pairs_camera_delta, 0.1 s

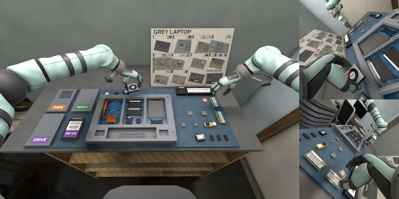R 330 -29 600, 0 64 77, -100 1 -1, 39, tips 13 13 105, 20 65 105, 6 65 105. L -81 -65 627, -1 63 77, -95 23 -20, 45, tips 13 -8 104, 20 -66 105, 5 -66 105. Base. Head 0 43. Camera 526, 0 -64 -77

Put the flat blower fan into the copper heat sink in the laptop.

R: position x=+0 y=+0 z=+0 grip=-1 thumb thumb_x=+0 thumb_y=+0 thumb_z=+0 index index_x=+1 index_y=+0 index_z=+0 middle middle_x=+0 middle_y=+0 middle_z=+0 | L: position x=-18 y=+6 z=-17 rotation rx=-0.1 ry=-8.6 rz=-11.1 grip=-15 thumb thumb_x=+0 thumb_y=-14 thumb_z=-1 index index_x=-1 index_y=+6 index_z=-1 middle middle_x=+0 middle_y=+8 middle_z=-2 | base forward=+0 left=+0 turn_left=+0.0
